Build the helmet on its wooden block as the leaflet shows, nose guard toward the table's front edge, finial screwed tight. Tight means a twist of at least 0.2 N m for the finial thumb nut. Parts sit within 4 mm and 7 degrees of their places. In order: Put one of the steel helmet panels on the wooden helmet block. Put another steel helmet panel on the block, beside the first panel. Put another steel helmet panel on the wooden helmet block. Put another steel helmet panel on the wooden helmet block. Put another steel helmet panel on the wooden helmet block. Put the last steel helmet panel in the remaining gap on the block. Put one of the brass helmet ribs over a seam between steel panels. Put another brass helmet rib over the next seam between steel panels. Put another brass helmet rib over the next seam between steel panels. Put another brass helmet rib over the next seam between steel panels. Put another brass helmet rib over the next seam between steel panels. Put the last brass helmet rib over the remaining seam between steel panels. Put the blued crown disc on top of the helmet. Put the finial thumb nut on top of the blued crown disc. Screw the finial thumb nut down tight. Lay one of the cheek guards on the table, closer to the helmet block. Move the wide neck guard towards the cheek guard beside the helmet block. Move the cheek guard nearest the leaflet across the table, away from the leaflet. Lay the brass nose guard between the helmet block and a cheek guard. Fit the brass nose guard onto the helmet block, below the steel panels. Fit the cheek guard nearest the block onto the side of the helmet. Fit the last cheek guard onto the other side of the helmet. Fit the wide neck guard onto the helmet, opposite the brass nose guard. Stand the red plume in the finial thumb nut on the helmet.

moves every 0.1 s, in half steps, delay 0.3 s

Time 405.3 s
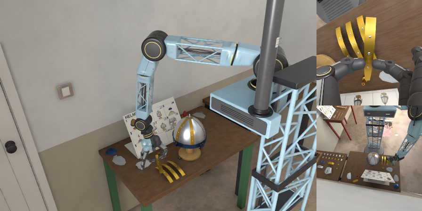C529 R484773579525597497404524486012t500480658i530601674m500515660r470594676e492595563

R516462543526546474500i500496501
R516462543528546474500i500497501
R516460543529544476500
R518462545529544476500
R518464545529544476500
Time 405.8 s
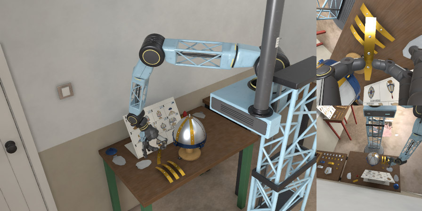C529 R488763590546589500416543533012t500480658i530596676m500515660r470594676e489597552

R518466547531544475500
R520468546531544475500
R524468545529544478500
R526468545529542478500
R529468546529544478500
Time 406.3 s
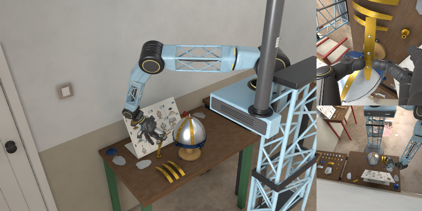C529 R492753602563578500447543573012t500480658i530594676m500515660r470594676e488605548

R530472544531544475500e507544525
R533472545529544476500e508546531
R532474543529544476500
R534476545529544476500
R538478542528544474500
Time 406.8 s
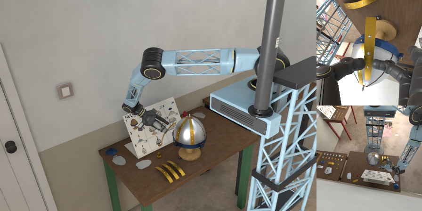C529 R499744613575565491489526596012t500480658i530594676m500515660r470594676e489614553

R540480541526542474500
R539482539523540477500
R533486533518532483500
R523490523511522487500
R511494512506510492500
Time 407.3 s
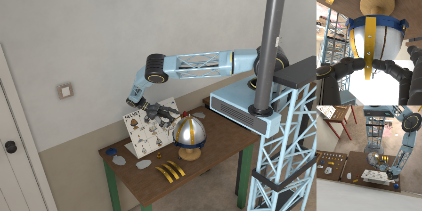C529 R508738623581553475530499595012t500480658i530594676m500515660r470594676e493624564

hold
R502500499500500500500
hold
hold
hold
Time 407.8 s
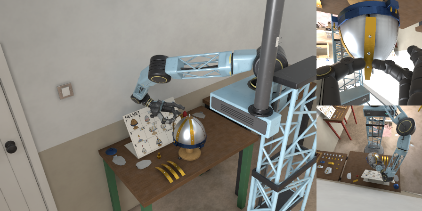C529 R513735628581548466545486588012t500480658i530594676m500515660r470594676e496628572

hold
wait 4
R505502497
R509504496502498501500
R509506494
R505506495
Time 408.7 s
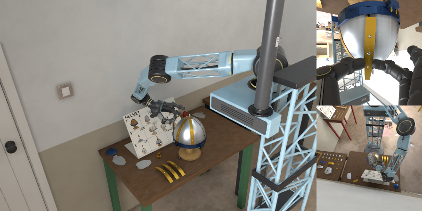C529 R513736628581548466545486588012t500480658i530594676m500515660r470594676e496628572

R503508495
R501508496
R498506494
R499506496
R500506500499500502500
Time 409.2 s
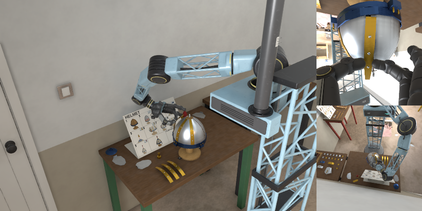C529 R515737627581548467544486588012t500480658i530594676m500515660r470594676e495627570

hold
R501502504
hold
R501500502498500501500
hold
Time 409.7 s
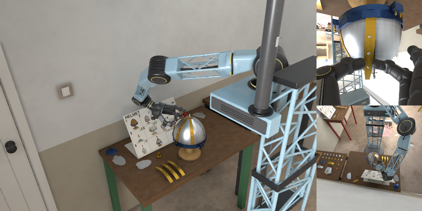C529 R515739626581549467544487589012t500480658i530594676m500515660r470594676e495628570

hold
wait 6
R503502505495500503500
R507502511489500505500
R507504513485500506500
R507506511487500507500
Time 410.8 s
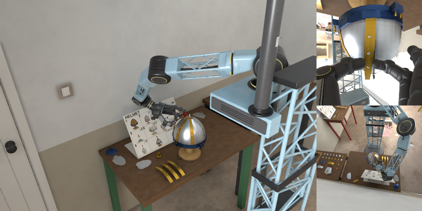C529 R515739626581549467544487589012t500480658i530594676m500515660r470594676e495628571

R506510509491500506500
R504512507493500506500
hold
R501504502
hold
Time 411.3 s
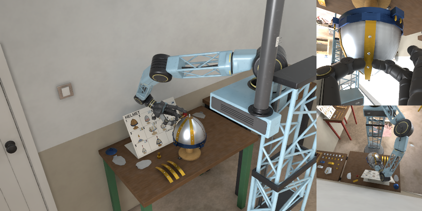C529 R516740629578550462545498590012t500480658i530594676m500515660r470594676e498629577

hold
hold
hold
hold
hold
hold
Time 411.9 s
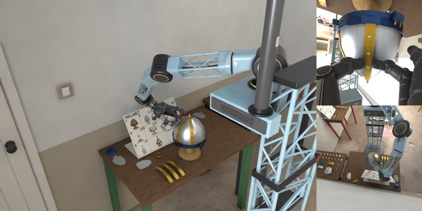C529 R516742629577550461545501590012t500480658i530594676m500515660r470594676e499629579

hold
Rt500507496m500489494
Rt500503499m500496498
Rt500499500m500501500
hold
Rt500499500
Rt500498500i500506497m500503500r500506498
Rt500495500i500518491m500506500r500518491
Rt500496500i500520489m500506500r500520489
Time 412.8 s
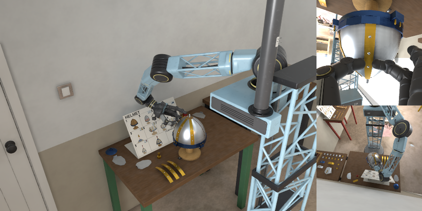C529 R516742629577550461545501590013t500479658i530594676m500516660r470594676e499629578

Ri500519488r500518488
Ri500513490r500514489
Ri500510492r500510492
Rr500507495
R501498502i500504497r500504497
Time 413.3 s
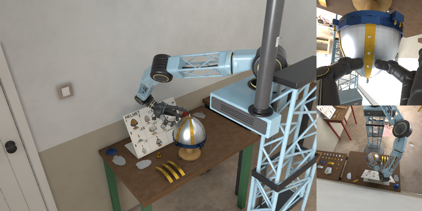C529 R516742629577550461545501590023t500475658i530616664m500522661r470615664e499629578

R491492506
R478482512e501506504
R464472512497496503500i500501499
R454468508493488506500
R462488489485476514500
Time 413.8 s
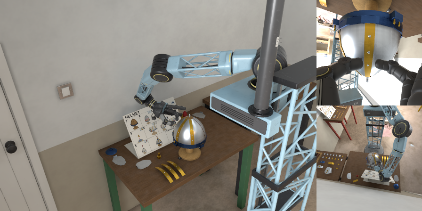C529 R515741630577550461545501589024t500475658i530624658m500522661r470625657e499629579

R475516469478466520500
R486534456475460523500
R486534456476456525500
R487536458476456525500
R487534458476456525500
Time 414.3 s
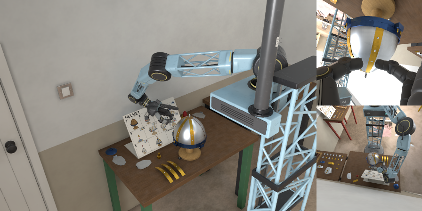C529 R507739628578554469526516595024t500475658i530623658m500522661r470625657e497626575

R486534456474456526500
R487534458474456526500
R484534457476456525500e487464460
R487534458476456525500e490462461
R486534454476456525500
